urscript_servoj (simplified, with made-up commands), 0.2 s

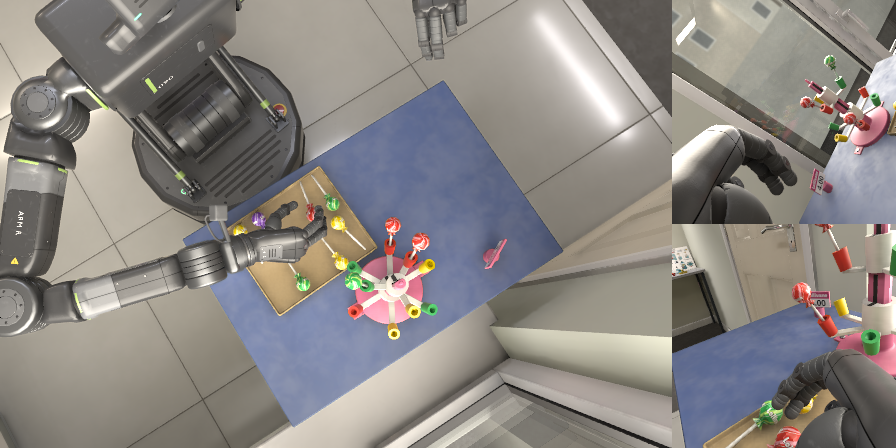R joints 99 52 -90 117 -81 23 -140, 475 -5 853, -29 71 -64, 86 48 15, 34, tips 15 22 124, 23 71 125, 6 71 125, -10 40 66, -21 39 60. L joints 152 88 -93 121 108 -64 -9, 445 309 1061, 48 -9 -87, -62 66 -41, 33, tips 15 -23 124, 24 -71 126, 6 -71 125, -10 -40 66, -21 -39 60. Torso joints 126. Camera 667 -87 1899, -13 10 -99, 67 74 -1
right: servoj([1.7285, 0.9042, -1.5668, 2.0387, -1.4133, 0.4075, -2.4370])
right: rq_move(166)
right: set_thumb([0.015, 0.022, 0.124])
right: set_index([0.023, 0.071, 0.125])
right: set_middle([0.006, 0.071, 0.125])
right: set_ring([-0.010, 0.040, 0.066])
right: set_little([-0.021, 0.039, 0.060])
left: servoj([2.6613, 1.5446, -1.6302, 2.1044, 1.8881, -1.1089, -0.1525])
left: rq_move(167)
left: set_thumb([0.015, -0.023, 0.124])
left: set_index([0.024, -0.071, 0.126])
left: set_middle([0.006, -0.071, 0.125])
left: set_ring([-0.010, -0.040, 0.066])
left: set_little([-0.021, -0.039, 0.060])
set_torso([0.126])

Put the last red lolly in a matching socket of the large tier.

right: servoj([1.7251, 0.9075, -1.5631, 2.0374, -1.4050, 0.4101, -2.4474])
right: set_index([0.023, 0.070, 0.125])
left: servoj([2.6602, 1.5427, -1.6297, 2.1082, 1.8851, -1.1059, -0.1466])
left: rq_move(166)
left: set_thumb([0.015, -0.022, 0.124])
left: set_ring([-0.010, -0.041, 0.065])
left: set_little([-0.021, -0.039, 0.059])
